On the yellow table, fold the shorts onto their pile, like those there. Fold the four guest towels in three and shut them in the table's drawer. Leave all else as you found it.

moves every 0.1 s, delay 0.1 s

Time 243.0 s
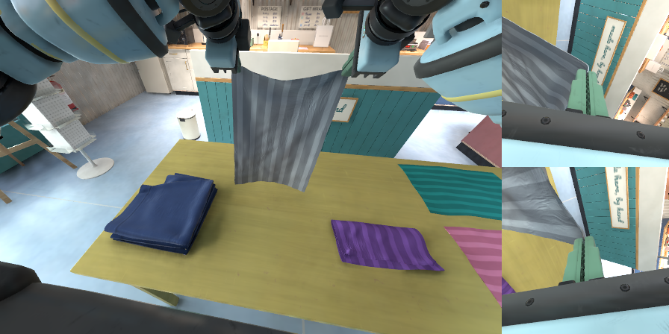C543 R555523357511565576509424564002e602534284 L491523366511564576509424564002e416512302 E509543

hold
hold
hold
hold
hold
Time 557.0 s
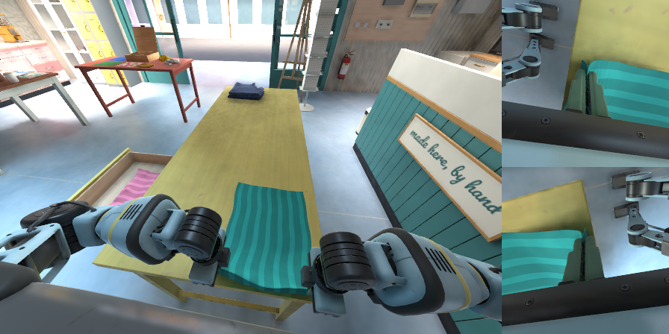C543 R540629275499600499485499401002e616584262 L477629287500600499514501599003e401584293 E509543

hold
hold
R500495501 L500496500
R500490501501500499500 L500491501
R500489503 L501489503501501501500
R501489506 L502490506
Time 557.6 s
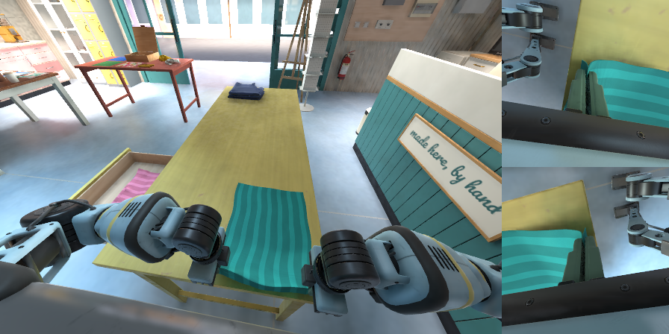C543 R540626276500600500485500401002e615583264 L477626287499600500515500599003e402583294 E509543

R502491511 L503491511500500500500
R503493516 L503493516
R504494520 L503494520
R504495522 L503495522
R504497523 L504497523
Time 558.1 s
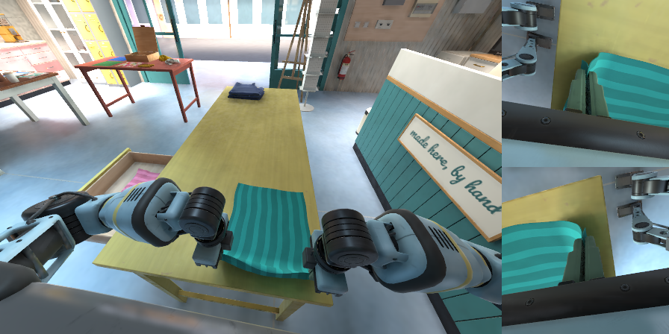C543 R542622285500600500485500401002e615579266 L479622297499600500515500599003e403579297 E509543

R504498523 L504498523
R504500522 L504500522
R504502520 L504502519
R504504519 L504505518
R504507518 L503507519
